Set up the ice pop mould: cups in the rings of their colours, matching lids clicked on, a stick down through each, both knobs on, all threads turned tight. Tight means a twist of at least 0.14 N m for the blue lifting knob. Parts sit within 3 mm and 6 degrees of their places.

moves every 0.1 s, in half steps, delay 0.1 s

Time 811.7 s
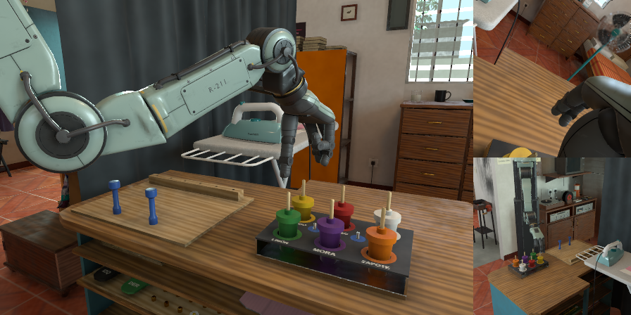C514 R536546419505600502574495567112t519489648i528623650m508617651r486548580e442518357

hold
R498488499498498499500t500505501i500498500m500500499
R493476502498496499500t500509501i500495501m500495499
R473474506499494502500t500511501i500492501m500492500
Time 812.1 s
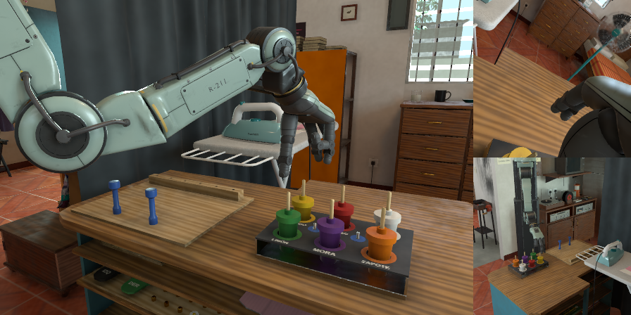C514 R536545419505600501574496567115t519489648i530625649m508625650r486548580e442518357

R446482510499490502500t500511500i500491500m500490500
R417496515499488502500t500511500i500490500m500489500
R395508519499486502500t500511500i500490500m500489500
R382514521499486502500t500511500i500490500m500489500
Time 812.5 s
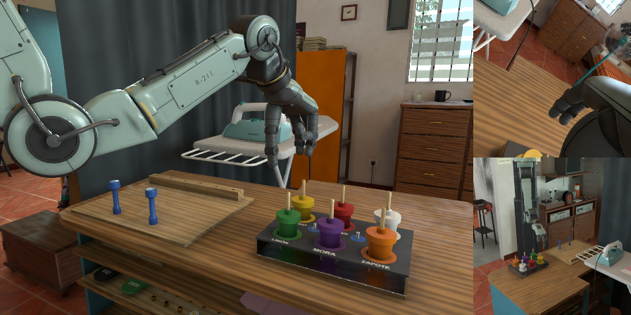C514 R525542421504600501569496572091t520503649i530613650m508613650r486548580e437520356

R377516521499484502500t500511500i500489500m500489500
R376518521499484504500t500510500i500489500m500489500
R376518521499484504500t500509500i500489500m500489500
R375516523499484504500t500507500i500489500m500489500
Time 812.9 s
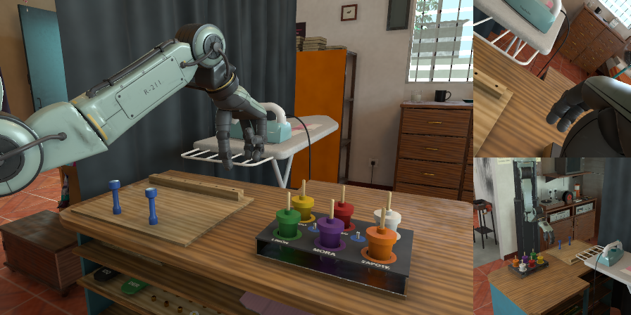C514 R498545426503600501560497580064t520516649i530599650m508599650r486548580e421524349

R375516523501484504500t500501500i500499500m500499500r500500499
R375518523501484504500t500497500i500499500m500499500r501500500
R379516522499484504500t500501500i500498500m500498500r501500500
R393514520499486502500t500501500i500498500m500498500r500500501
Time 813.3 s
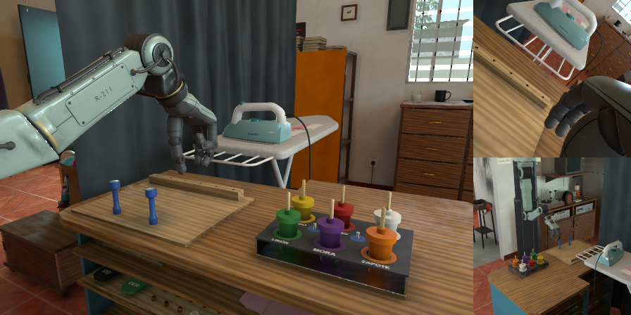C514 R470548431502600500550499586053t520521649i530593650m508593650r487548579e409525340

R408516517501488503500t500507499i500496499m500497499r499500498
R436526511501490504500t500502500i500498500m500499500r499500500
R462534507499490504500t500503500i500498500m500498500
R484536505t500499500i501500500m500500501
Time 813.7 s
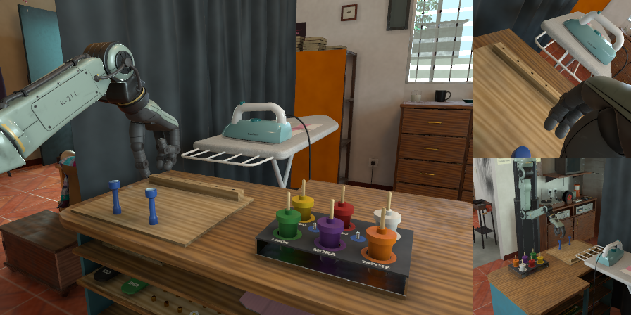C514 R450552434501600500542500591045t520525648i530588650m508589649r486548579e405525333

R497528503502496501500
R500516500502498501500i500501500
hold
hold
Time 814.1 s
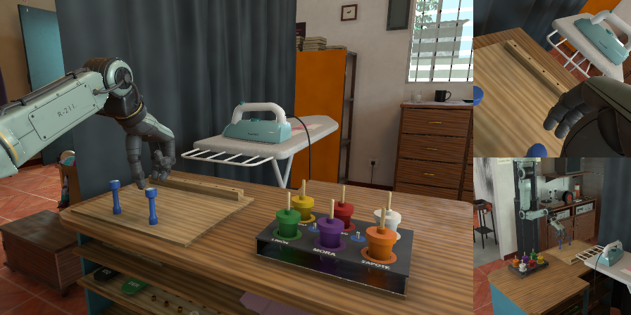C514 R448558435500600500539500592046t520524649i531588650m508589650r486548580e404525331

hold
R500508500t500501500i500498500m500497499
R500516500t500505500i500495500m500494499
R500526500
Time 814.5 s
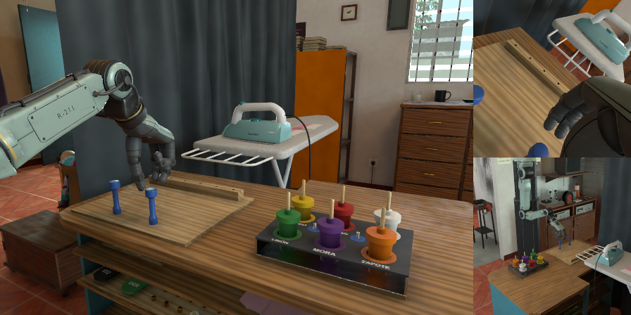C514 R448560434500600500539500592045t520524648i531588650m508587650r486548580e404525331

R500530500t500504500i500495500m500496500
R500526500t500503500i500495500m500496500
R502518501t500503500i500495500m500496500
R500510500t500504500i500495500m500496500
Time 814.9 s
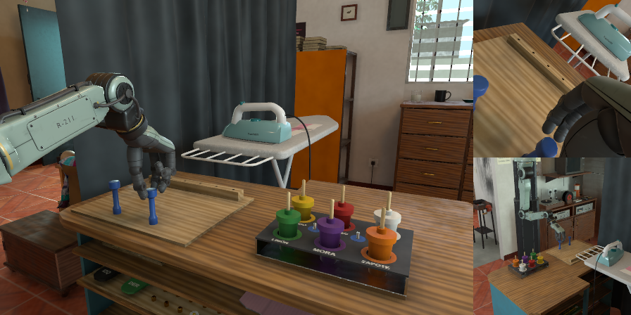C514 R448565435500600500539500592033t520529649i531581650m508581649r486548580e403524329

R500502500t500504500i500495500m500496500
Rt499504500i500495500m500496500
Rt499504500i500495500m500496500
Rt500504500i500495500m500496500
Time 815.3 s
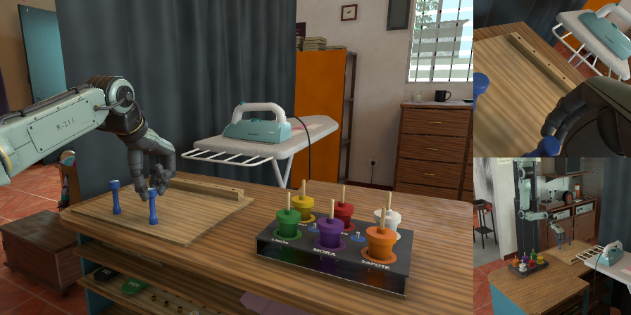C514 R448566434500600500539500592023t519533649i531575650m508576649r486548580e403524329

Rt500499500i500500499m500496500
Ri500501499m500499500
Rt501509498i499495499m500498499r500500499
R500498500t502517496i499492498m500496498r500500496
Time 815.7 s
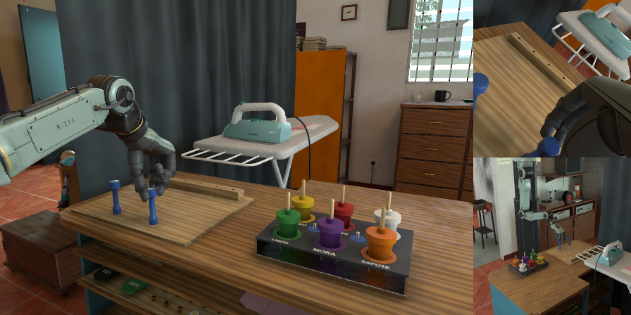C514 R448566435500600500539500592023t519532649i531575650m508574650r486548580e403524329

R500488500t501514497i499492499m500496498
R500472500t501514497i499492498m500495498r500500496
R500448500500496500500r500500497
R500424500500492500500t501514496i499491497r500500497
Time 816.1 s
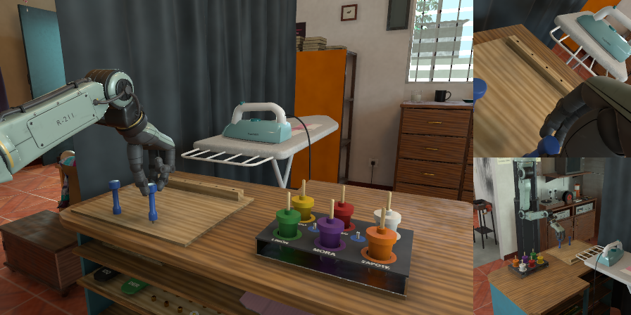C514 R448562434500600500538500592019t519535649i531574650m508574650r486549575e403524330

R504398499500488500500t502515496i498491497m500494497r500501497
R512384495497484501500t502517495i498490497m500493497r500501497
R540394486497480501500t502519494i498489496m499492496r500501497
R571414475497478501500m499492497r500501497
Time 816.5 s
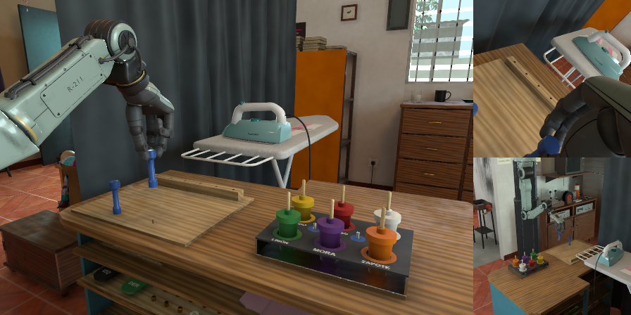C514 R450539434500600500529500596019t519536649i531573650m508574649r486549571e407525337

R591450466499480502500r500501497
R601480461500484500500r500501498
R610496458498486499500
R617498456498486499500
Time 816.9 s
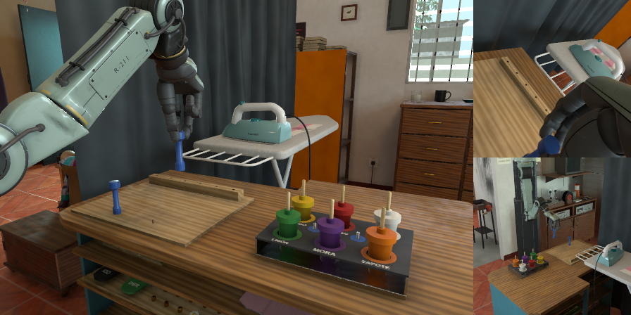C514 R470530426500600501515499599018t519536648i531573650m508573649r486551568e418524348

R622500455498484499500
R624500456498484499500
R624500454498484499500
R622500453501484498500
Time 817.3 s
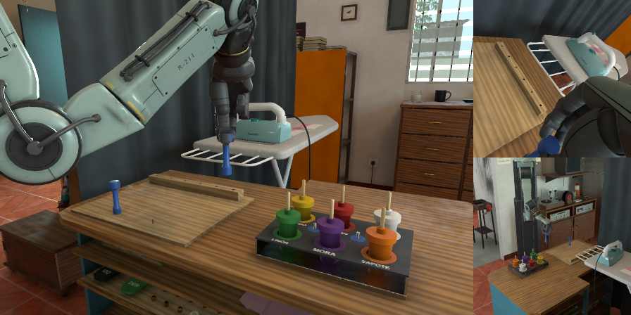C514 R497530416500600500503500600018t519536648i531573650m508573649r486551568e435521353

R622498453501484498500
R622498455499484497500
R617498458498484499500
R612500459498486499500
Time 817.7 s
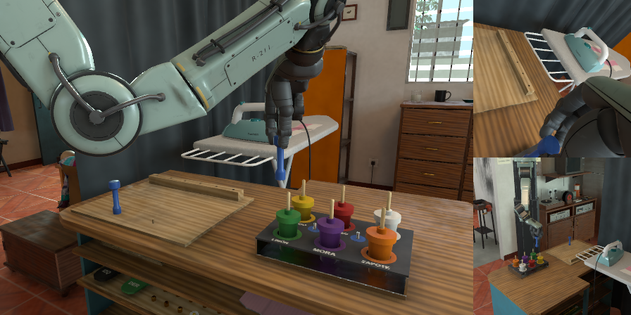C514 R524530406499600500489500599018t519536648i531573650m508573649r486551568e456512354

R603500462499488497500
R591500466501488496500
R583500470501488498500
R569516476499490497500
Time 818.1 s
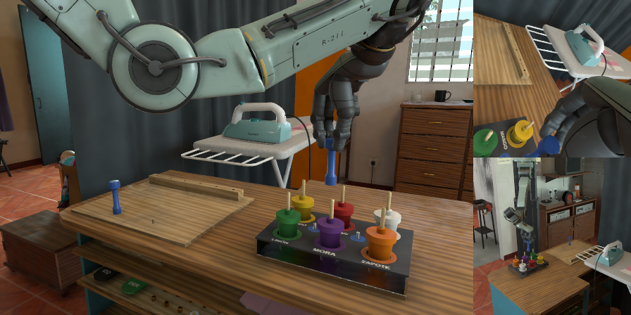C514 R546530398499600501479499598018t519536648i531573650m508573649r486551568e475499353

R552536483499490497500
R538552485499488497500
R521566492499488497500
R507578498501490498500
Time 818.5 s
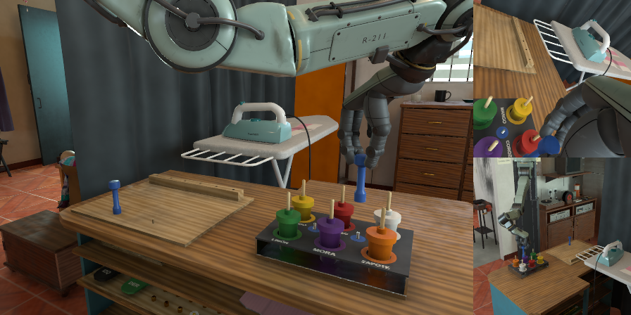C514 R557539394500600500471500596018t519536648i531573650m508573649r486551568e486487352

R499566502501494498500
R497542501499496497500
R500518500
R500504500
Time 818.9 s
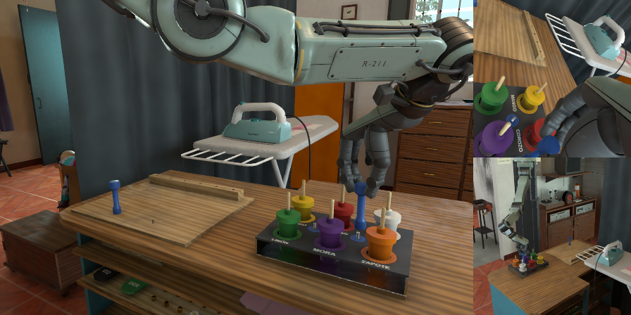C514 R558551394500600500466500594018t519536648i531573650m508573649r486551568e489484353

hold
hold
R500502500501500503500
hold
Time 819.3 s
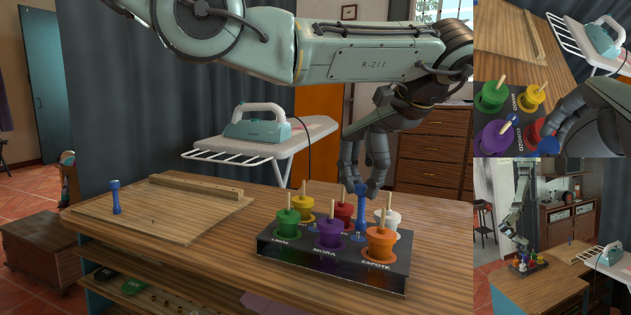C514 R558551394500600500466500594018t519536648i531573650m508573649r486551568e489484353

R501500498501500503500
R499502497501500503500
R498504499t503518495i497488496m500493497r500501500
R500508500
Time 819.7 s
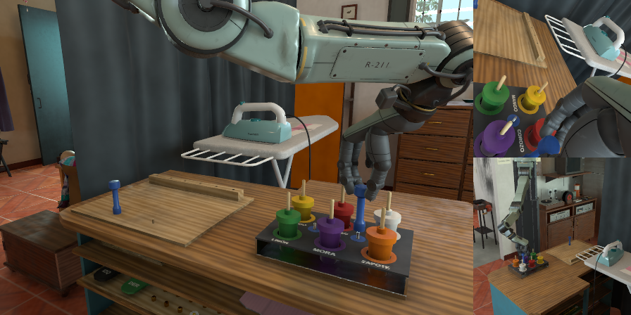C514 R558552393498600501466498594018t519536648i531573650m508573649r486551568e490483352

R500510500
R500510500
hold
hold
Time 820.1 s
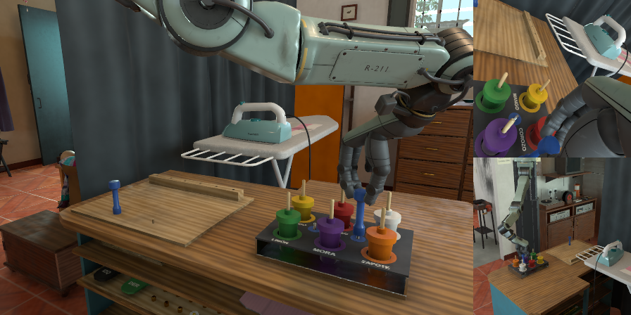C514 R558554394498600501466498594019t519536649i530573650m508573649r486552568e490482352

hold
R500504500499500502500
R500508500
R500508500
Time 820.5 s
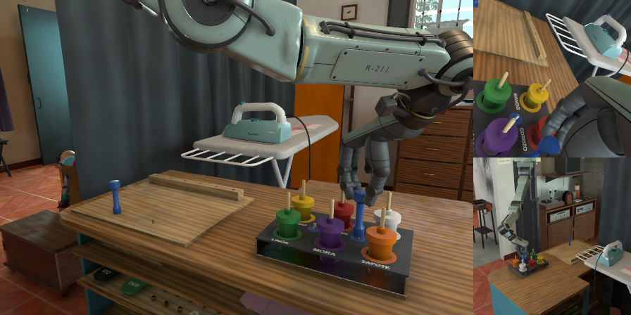C514 R558555394497600501466498594019t519536649i530573650m508573649r486552568e491481353

R500508500500504500500
R500504500500516500500
R500502500500528500500
R500502500500540500500
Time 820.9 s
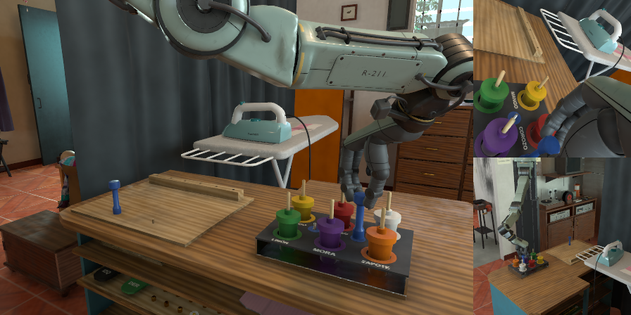C514 R558556394497600501474499596019t519536649i530573650m508573649r486552568e490483352

R500502500500548500500
R498502499500554500500
R498502499500562500500
R500502500501568498500
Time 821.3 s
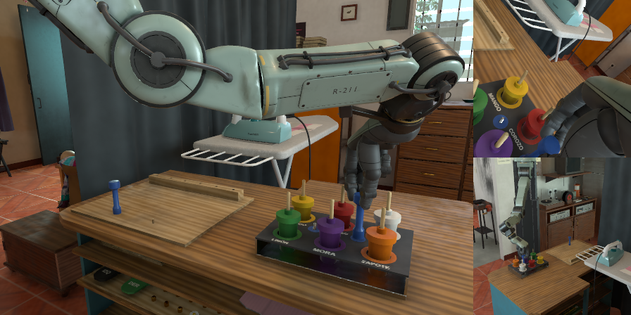C514 R558556394497600501511499599019t519536649i530573650m508573649r486552568e478497349

R500502500501568498500
R498502499500568500500
R499502502500570500500
R499502502501568498500
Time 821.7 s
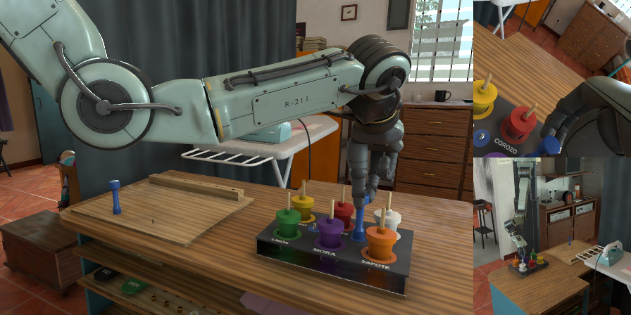C514 R558556394498600503559499581019t519536649i530573650m508573649r486552568e463509349

R497502501501566498500
R499502502500564500500
R499502502498562499500
R499502502498562499500
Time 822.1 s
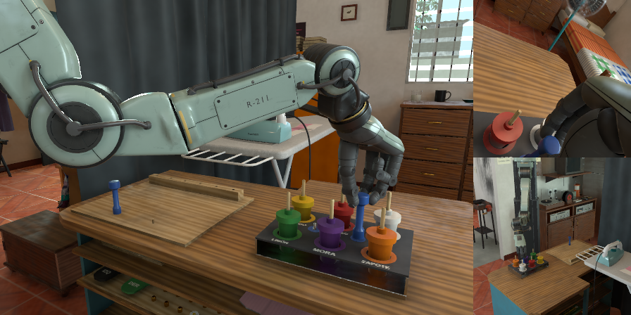C514 R558556394500600503590499543019t519536649i530573650m508573649r486552568e452515351

R500502500500564500500
R500502500500564500500
R499502502498564499500
R499502502498564499500
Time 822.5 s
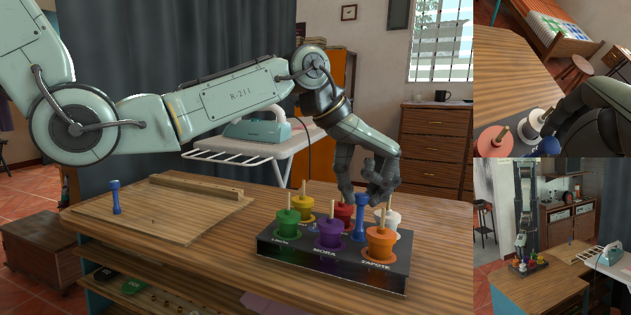C514 R558556393501600503600499496019t519536649i530573650m508573649r486552568e448515355

R499502502498566499500
R499502502497568501500
R499502502499568502500
R500502500500570500500
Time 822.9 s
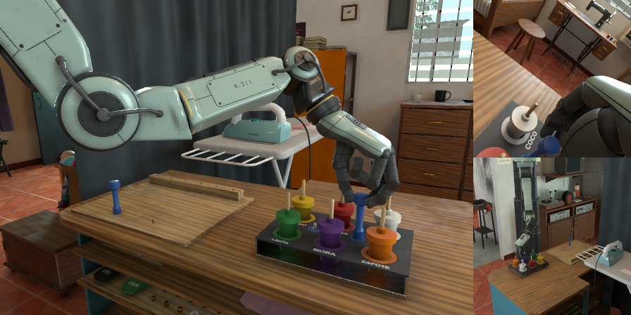C514 R558556394503600502586499448018t519536649i530573650m508573649r486552568e452512363

R500502500497570501500
R499502502497568501500
R499502502499566502500
R502502501499564502500
